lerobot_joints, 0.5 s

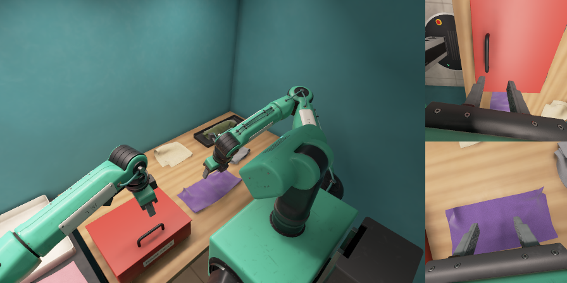R joints 114 46 -109 135 79 -77 94, 471 -167 96, 36 -1 -93, -7 -100 -2, 62. L joints 114 52 -87 128 -64 89 -18, 408 168 213, 2 -14 -99, 99 -12 4, 39. Torso joints 544. Base. Camera -63 374 841, 56 -56 -61, -69 -72 3
{"right_j1.pos": 113.8, "right_j2.pos": 46.2, "right_j3.pos": -108.7, "right_j4.pos": 134.7, "right_j5.pos": 79.0, "right_j6.pos": -77.1, "right_j7.pos": 93.5, "right_grip.pos": 56, "left_j1.pos": 114.3, "left_j2.pos": 51.7, "left_j3.pos": -87.1, "left_j4.pos": 128.3, "left_j5.pos": -64.2, "left_j6.pos": 89.4, "left_j7.pos": -18.2, "left_grip.pos": 36, "t1.pos": 543.6, "forward.pos": 0.0, "left.pos": 0.0, "turn_left.pos": 0.0}

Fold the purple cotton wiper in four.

{"right_j1.pos": 113.5, "right_j2.pos": 45.8, "right_j3.pos": -109.0, "right_j4.pos": 135.5, "right_j5.pos": 77.0, "right_j6.pos": -76.9, "right_j7.pos": 93.5, "right_grip.pos": 56, "left_j1.pos": 114.7, "left_j2.pos": 52.8, "left_j3.pos": -87.3, "left_j4.pos": 128.7, "left_j5.pos": -63.3, "left_j6.pos": 89.4, "left_j7.pos": -11.7, "left_grip.pos": 36, "t1.pos": 543.7, "forward.pos": 0.0, "left.pos": 0.0, "turn_left.pos": 0.0}
